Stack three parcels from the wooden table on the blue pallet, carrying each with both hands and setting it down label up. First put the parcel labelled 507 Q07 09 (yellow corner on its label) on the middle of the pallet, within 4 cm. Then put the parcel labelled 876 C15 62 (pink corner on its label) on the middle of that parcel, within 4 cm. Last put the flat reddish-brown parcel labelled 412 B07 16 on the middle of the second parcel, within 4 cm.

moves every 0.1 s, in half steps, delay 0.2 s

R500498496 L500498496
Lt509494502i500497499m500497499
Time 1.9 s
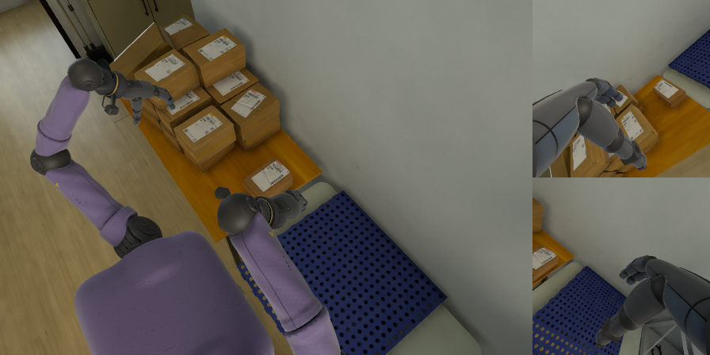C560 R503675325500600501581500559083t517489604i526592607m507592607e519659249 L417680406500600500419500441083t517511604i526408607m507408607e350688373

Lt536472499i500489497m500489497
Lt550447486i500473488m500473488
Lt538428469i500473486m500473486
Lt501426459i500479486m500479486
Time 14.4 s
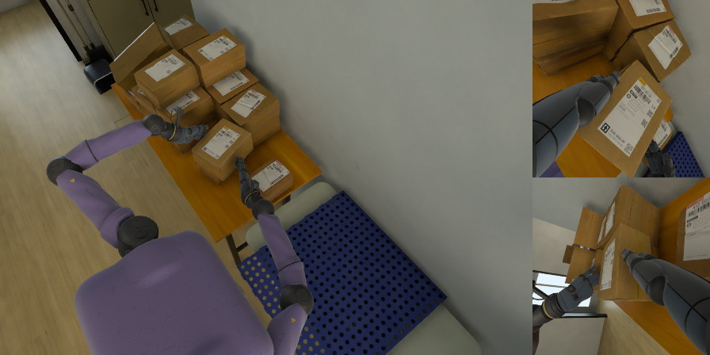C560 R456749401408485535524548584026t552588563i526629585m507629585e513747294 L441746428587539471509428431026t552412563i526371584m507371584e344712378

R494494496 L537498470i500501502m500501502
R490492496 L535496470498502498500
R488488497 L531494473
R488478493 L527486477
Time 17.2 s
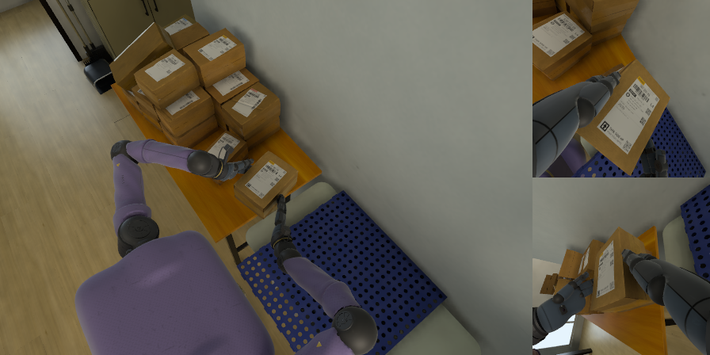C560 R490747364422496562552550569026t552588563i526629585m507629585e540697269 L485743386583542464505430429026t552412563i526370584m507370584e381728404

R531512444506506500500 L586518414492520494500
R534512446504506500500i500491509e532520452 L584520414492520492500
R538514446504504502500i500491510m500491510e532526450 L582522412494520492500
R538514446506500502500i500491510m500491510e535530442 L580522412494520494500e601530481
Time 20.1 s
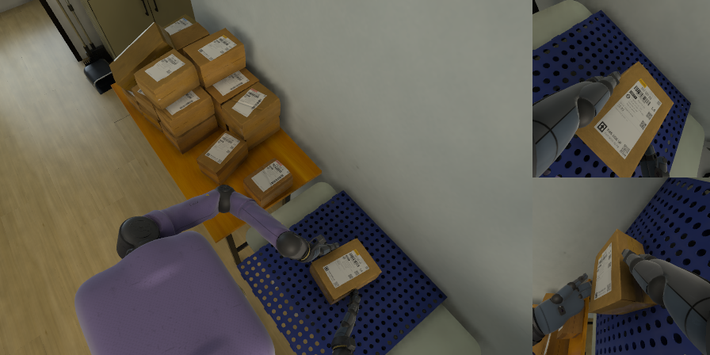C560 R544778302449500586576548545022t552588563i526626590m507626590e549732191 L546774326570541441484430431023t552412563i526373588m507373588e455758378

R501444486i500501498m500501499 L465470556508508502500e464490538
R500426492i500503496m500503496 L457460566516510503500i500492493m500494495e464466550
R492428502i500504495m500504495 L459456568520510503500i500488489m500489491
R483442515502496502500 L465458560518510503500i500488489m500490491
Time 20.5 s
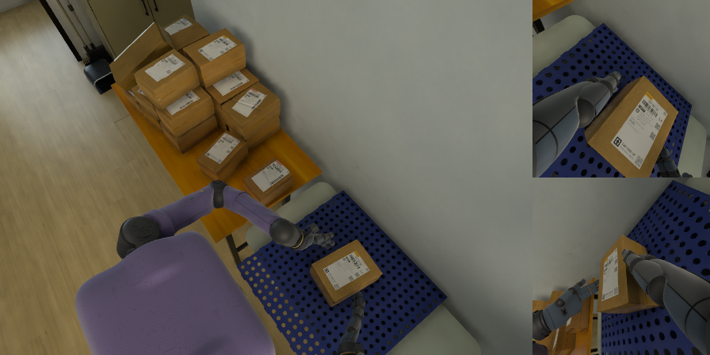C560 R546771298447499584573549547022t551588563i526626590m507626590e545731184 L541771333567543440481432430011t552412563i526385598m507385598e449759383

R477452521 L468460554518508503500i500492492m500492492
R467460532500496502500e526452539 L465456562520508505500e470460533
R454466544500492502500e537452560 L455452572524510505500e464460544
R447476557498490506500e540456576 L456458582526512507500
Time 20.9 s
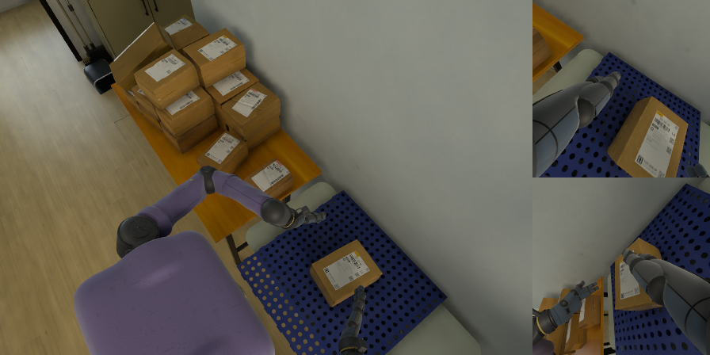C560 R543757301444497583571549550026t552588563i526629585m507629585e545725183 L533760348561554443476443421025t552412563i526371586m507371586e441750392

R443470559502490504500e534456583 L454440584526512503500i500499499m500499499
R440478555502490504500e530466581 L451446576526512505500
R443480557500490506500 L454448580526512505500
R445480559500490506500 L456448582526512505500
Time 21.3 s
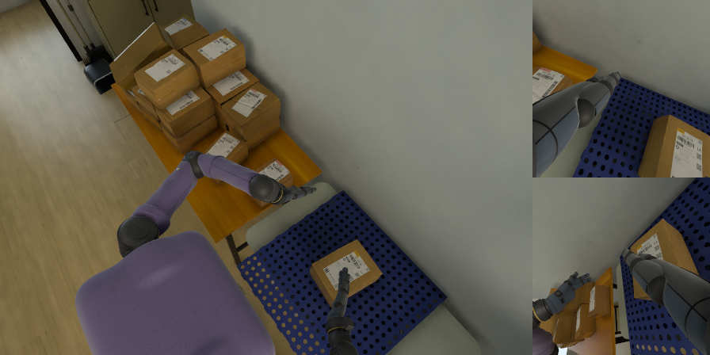C560 R532753313438495579566551555026t552588563i526629585m507629585e552715197 L523751366555567450471459414027t552412563i526370584m507370584e432741401

R445478559502490506500 L454448580526510505500
R445480557502490506500 L454448578526510505500
R445480557502490504500 L454450578526510507500
R445482557502490504500e496480586 L456454578526512505500e452470508
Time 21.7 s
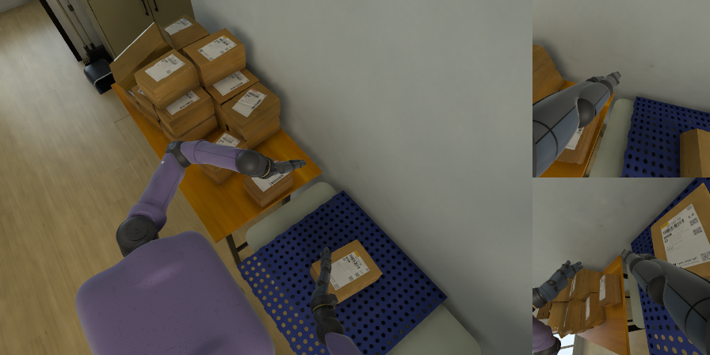C560 R520748326433491573559554560026t552588563i526629585m507629585e556709215 L513740384548578460465476410027t552412563i526370584m507370584e420732406

R445484559500490506500 L456460582526512505500e446474507
R443486561500488506500 L454474584526510505500
R443490563502490506500 L454486584526510505500
R441494565502490506500 L454498588526512505500
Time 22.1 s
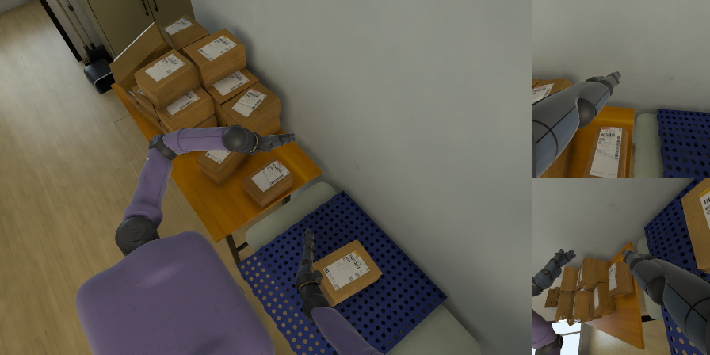C560 R507745339427488568552555565026t552588563i526629585m507629585e556705234 L503732403542587473458492410027t552412563i526370584m507370584e409726408

R439494565502488506500 L456508588526512505500
R441496563502488506500 L456512588526510505500
R441496563502488506500 L456512588526510505500
R441496565502488506500 L456512588526510505500
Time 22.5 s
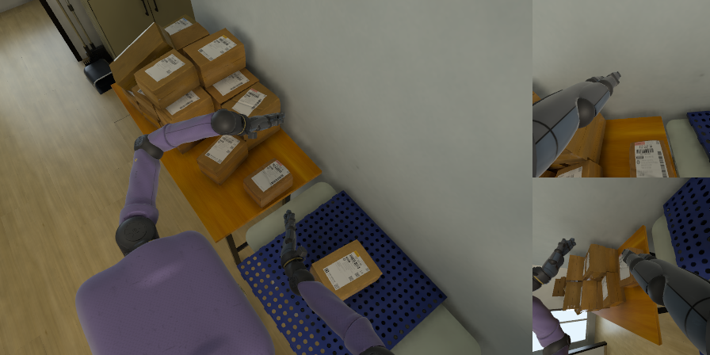C560 R494744353422483561543557570026t552588563i526629585m507629585e552707252 L493733423537592487450508414027t552412563i526370584m507370584e397726407

R441496565500488506500 L456512588526510505500
R441496565500490506500 L456512588526510503500e472498493
R441496565502490504500 L456512588526512503500e474494493
R439496563502488504500 L456512588526512505500e484502495
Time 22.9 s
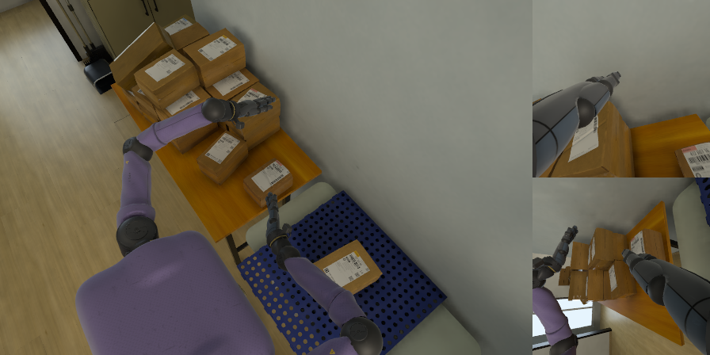C560 R481744368418479553533558574026t552588563i526629585m507629585e546714267 L484736444533594503443522421027t552412563i526370584m507370584e388727406

R441498563500488506500 L456512588526510505500e494506498
R447496559500490506500 L460512580524508505500
R452496552502492506500 L463508570522508503500
R466496536502494504500 L474506549516506501500
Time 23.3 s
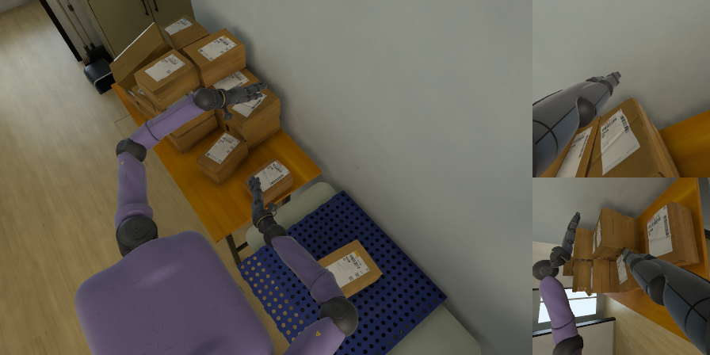C560 R468744383414475545524559577026t552588563i526629585m507629585e537725281 L474740465531593518436535432027t552412563i526370584m507370584e383726404

R479498521 L483502531510504502500
R488496509 L493498514506502502500
R496496500500500500500
hold
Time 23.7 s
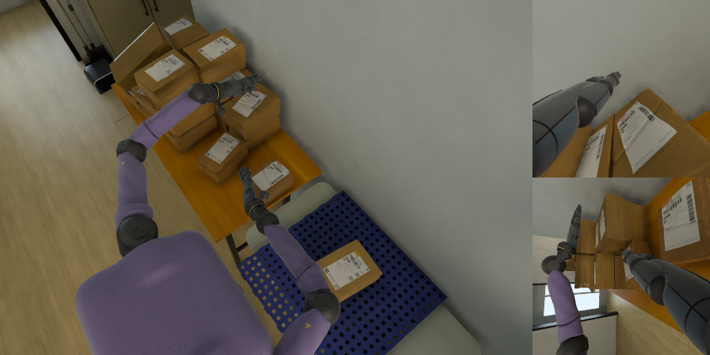C560 R462744390413473542519558579026t552588563i526629585m507629585e528734287 L469742475530592526433540438027t552412563i526370584m507370584e383727404

hold
hold
Li500503503m500503503
R498496496 Lt501501501i500517513m500517513
Lt503503502i500536518m500536518
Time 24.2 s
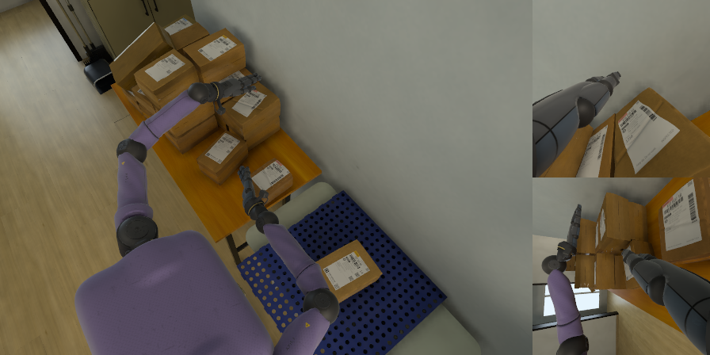C560 R461743391413473542519559579026t552588563i526629585m507629585e528734288 L469742476530591527432541438027t552412563i526370584m507370584e383727404

Lt506506503i500539513m500539513
Lt505504502i500534505m500534505
Lt505503501
Lt503502500i500510499m500510499
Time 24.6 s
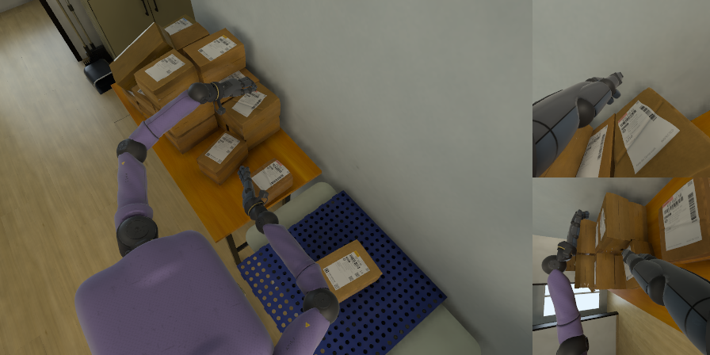C560 R461743391413473542519559579026t552588563i526629585m507630585e528734288 L469742476530591527432540438000t555416566i526407603m507407603e383727404

Lt501502502
hold
L506500506
L517504519502500498500
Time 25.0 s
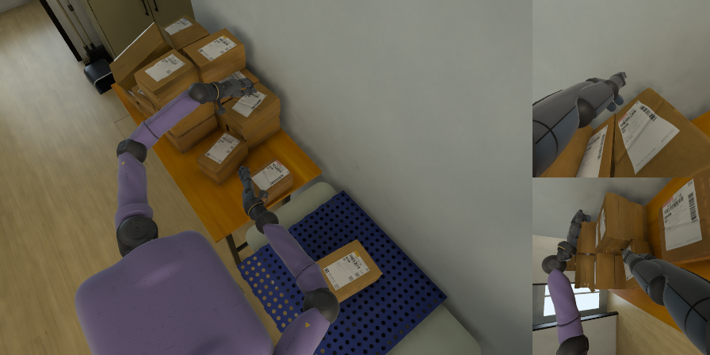C560 R461743391413473542519559579026t552588563i526629585m507629585e528734288 L469742476530591527432540438000t559418567i526421602m507421602e383727404

L532512541
L543518558502502498500
L547522560504502498500
L538522550504500498500
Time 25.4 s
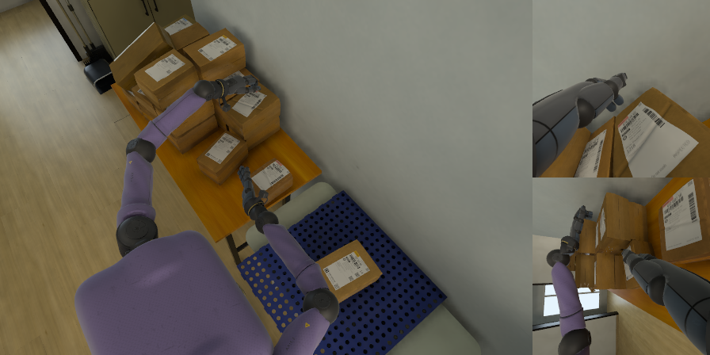C560 R461743391413473542520559579026t552588563i526629585m507630585e528734288 L474744483531591527433541439000t559419568i526422602m507422602e389729406

L532518541
L527524531502500498500
L523536519
L510542508
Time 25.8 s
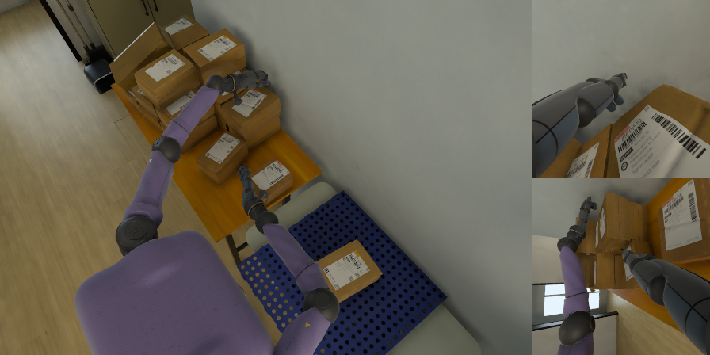C560 R461743391413473542519559579026t552588563i526629585m507629585e528734288 L482750494532590529433543440000t559419568i526422602m507422602e410730407

L504540498
L498528494
L498510494
L491498488
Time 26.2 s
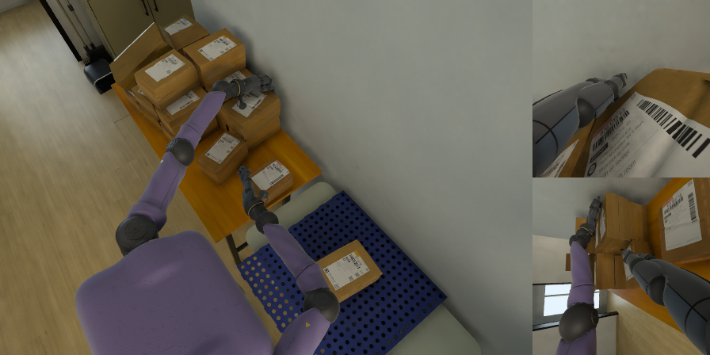C560 R461743391413473542519559579026t552588563i526629585m507629585e528733288 L485759497533590529433543440000t559419568i526422602m507422602e421730406

L487494473502498500500
L478496465e416520508
L480496463500498500500
L482496463
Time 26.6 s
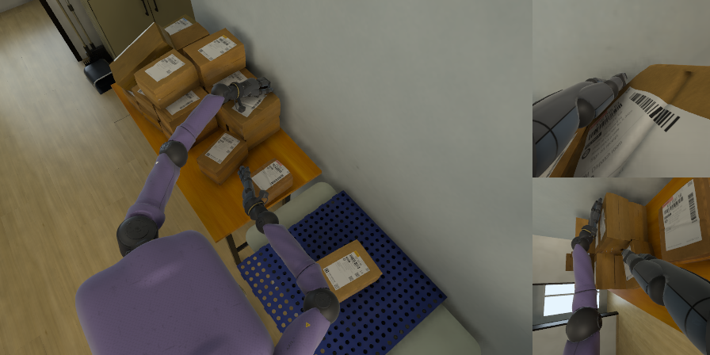C560 R461743391413473542519559579026t552588563i526629585m507629585e527733288 L483760494532590530433544440000t559419568i526421602m507421602e414734406

L482498465
L483496469500498500500
L489496480
hold
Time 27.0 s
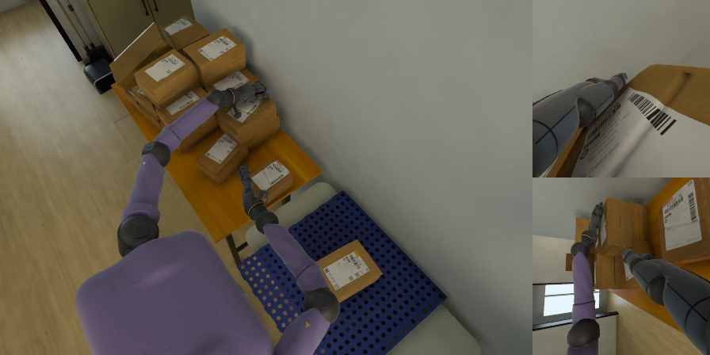C560 R461743391413473542519559579026t552588563i526629585m507629585e528734288 L480760488532590530434544439000t559419568i526421602m507421602e400735407

hold
L489496480
L478496463500498500500
L463496440500496500500
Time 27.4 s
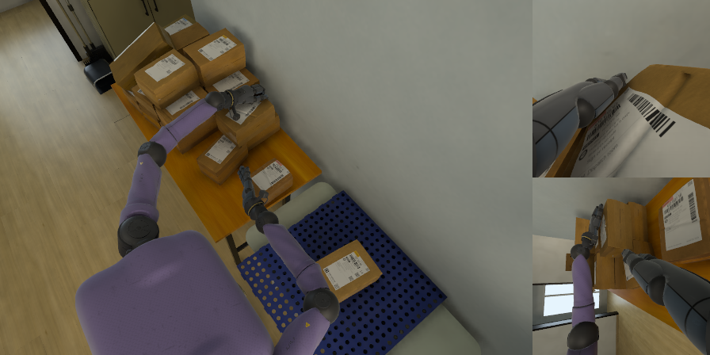C560 R461743391413473542519559579026t552588563i526629585m507629585e528734288 L478760486532590530434544439000t559419568i526421602m507421602e397735406

L454496422500494500500
L448496414500492500500
L450496412500494498500
L450496412500494498500
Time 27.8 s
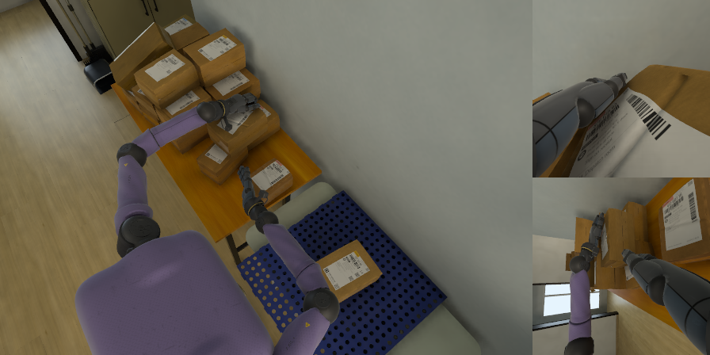C560 R461743391413473541519559579026t552588563i526629585m507629585e528734288 L470760472531590531436544436000t559419568i526421602m507421602e381732403

L450496412500494500500
L458496424500494500500
L469494443
L487482471498498500500
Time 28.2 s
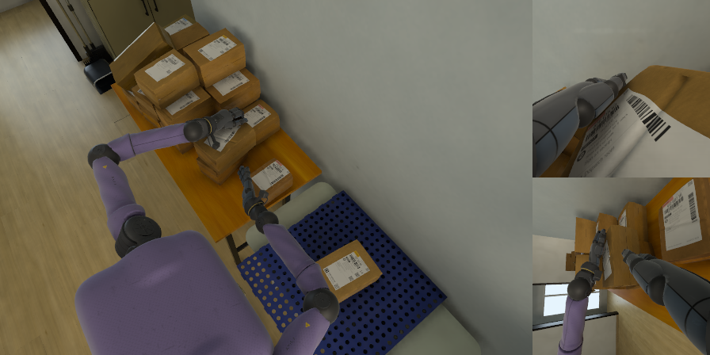C560 R461743391413473541519559579026t552588563i526629585m507630585e528734288 L459760454529590533440544434000t559419568i526421602m507421602e364723396

L500464492
R498498498 L502446500496498498500
R496496500 L498440498490496496500
R494496502 L492450492482492493500
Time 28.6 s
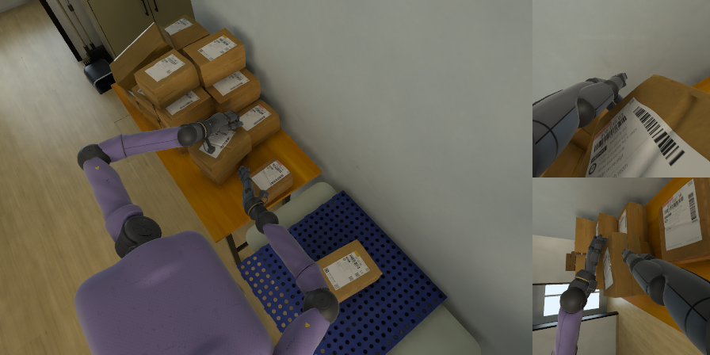C560 R461743391413473542519559579026t552588563i526629585m507630585e528734288 L457755449529590533441544432000t559419568i526422602m507422602e359718393

R496496502 L485464487476488491500
R496496502500498498500 L483472485471486489500
R496496502 L483472483469484487500
R496496502 L481474483469484487500
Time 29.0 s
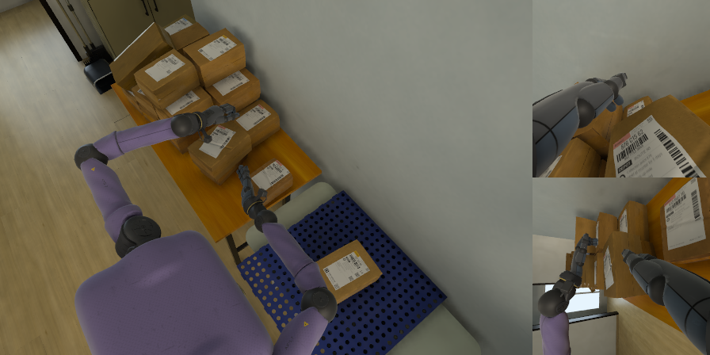C560 R460743392413473541519559579026t552588563i526629585m507630585e526734289 L454746448532592521449536422000t559419568i526422602m507422602e358717392

R496496502 L481474483469486487500e494506496
R496496500 L483474485469486487500e500506500
R496496500498500500500 L483474485469484489500
R496496502 L481478483469484489500
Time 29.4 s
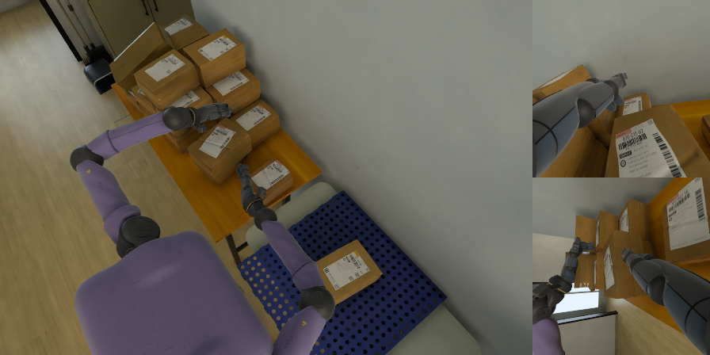C560 R460743393413474541519559579026t552588563i526629585m507630585e525735290 L451741444540592503461520410000t559419568i526422602m507422602e356716390

R496496502500500498500 L481476483469484487500
L481476485469486489500
L483476485469486489500
L483478483469484487500
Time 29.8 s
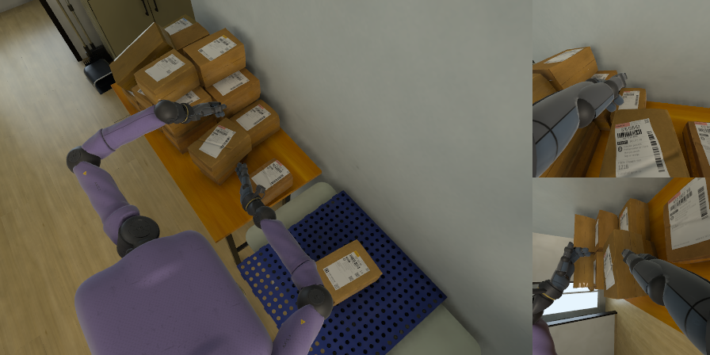C560 R459743394412475541519559578026t552588563i526629585m507629585e524734290 L447736441548587488474501404000t559419568i526422602m507422602e354715388

L481482483469484487500
R498496496 L481484483469484489500
L481486483469486489500
L481488483469486487500
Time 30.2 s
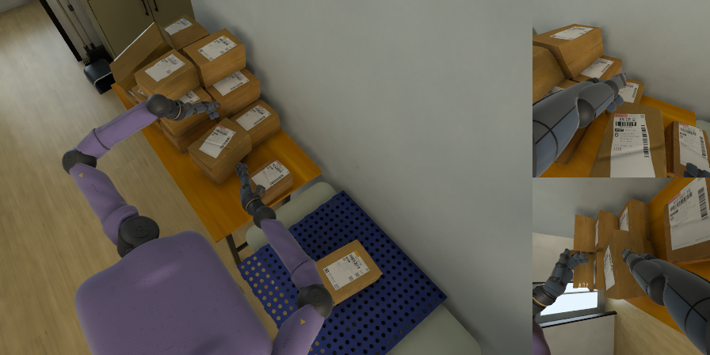C560 R459743394412475541520559578026t552588563i526629585m507629585e524734291 L444732438557579476483482403000t559419568i526422602m507422602e352713386

L481488483469484487500
L481486483469484489500
L483486483471486489500
L483488483471486487500
